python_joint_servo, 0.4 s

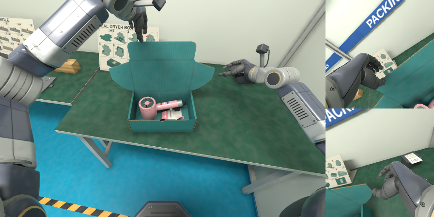R joints 62 68 -74 81 71 -39 61, 662 -280 236, 41 71 -57, 87 -50 -1, 26, tips 15 18 124, 15 76 125, 6 43 74, -10 41 66, -21 39 59. L joints 22 97 -64 73 53 -76 41, 667 76 394, 29 -3 -96, -95 13 -30, 28, tips 15 -26 125, 21 -68 125, 4 -68 125, -13 -69 121, -27 -71 109. Torso joints 537. Base. Head 0 50. Camera 111 -1 634, 64 0 -77, 0 -100 0
right.servo_j([1.087, 1.178, -1.289, 1.420, 1.236, -0.677, 1.061])
right.gripper.move(0.026)
right.move_thumb(0.015, 0.018, 0.124)
right.move_index(0.015, 0.076, 0.125)
right.move_middle(0.006, 0.043, 0.074)
right.move_ring(-0.010, 0.041, 0.066)
right.move_little(-0.021, 0.039, 0.059)
left.servo_j([0.383, 1.690, -1.117, 1.279, 0.919, -1.322, 0.710])
left.gripper.move(0.028)
left.move_thumb(0.015, -0.026, 0.125)
left.move_index(0.021, -0.068, 0.125)
left.move_middle(0.004, -0.068, 0.125)
left.move_ring(-0.013, -0.069, 0.121)
left.move_little(-0.027, -0.071, 0.109)
torso.move(0.537)
base.move(0.000, 0.000, 0.000)
head.move(0.000, 0.879)

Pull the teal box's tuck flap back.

right.gripper.move(0.084)
right.move_thumb(0.015, -0.010, 0.124)
right.move_index(0.020, 0.103, 0.125)
right.move_middle(0.004, 0.092, 0.125)
right.move_ring(-0.014, 0.080, 0.120)
right.move_little(-0.024, 0.063, 0.103)
left.gripper.move(0.027)
left.move_index(0.021, -0.068, 0.126)
left.move_ring(-0.013, -0.069, 0.122)
head.move(-0.003, 0.879)
